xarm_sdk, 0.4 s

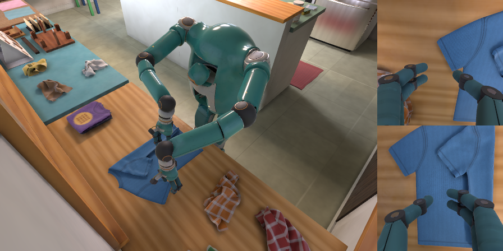R 492 117 901, 27 8 -96, 6 -100 -6, 23, tips 0 -21 146, 12 19 147, -12 19 147. L 584 288 892, 1 0 -100, 3 -100 0, 44, tips 0 31 145, 12 -30 146, -12 -30 146. Base. Camera 820 680 1761, -44 -50 -74, -75 66 0
right.set_servo_cartesian([492.3, 116.8, 900.5, -176.3, -15.7, 2.5])
right.set_gripper_position(155)
right.move_thumb(0.0, -20.8, 145.5)
right.move_index(11.5, 19.3, 146.5)
right.move_middle(-11.5, 19.4, 146.8)
left.set_servo_cartesian([584.4, 288.1, 891.7, -179.8, -0.6, 2.0])
left.set_gripper_position(294)
left.move_thumb(0.0, 31.0, 145.4)
left.move_index(11.5, -29.6, 146.4)
left.move_middle(-11.5, -30.0, 146.4)
base.move(0.0, 0.0, 0.0)

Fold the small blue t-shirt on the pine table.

right.set_servo_cartesian([420.5, 140.7, 890.3, -177.8, -9.5, 2.8])
right.set_gripper_position(190)
right.move_thumb(0.0, -23.2, 145.5)
right.move_index(11.5, 21.7, 146.5)
right.move_middle(-11.5, 22.4, 146.8)
left.set_servo_cartesian([596.6, 271.4, 874.9, -179.9, -1.1, 2.0])
left.set_gripper_position(282)
left.move_thumb(0.0, 30.5, 145.4)
left.move_index(11.5, -29.0, 146.4)
left.move_middle(-11.5, -28.7, 146.4)
base.move(-0.1, 0.2, 0.0)
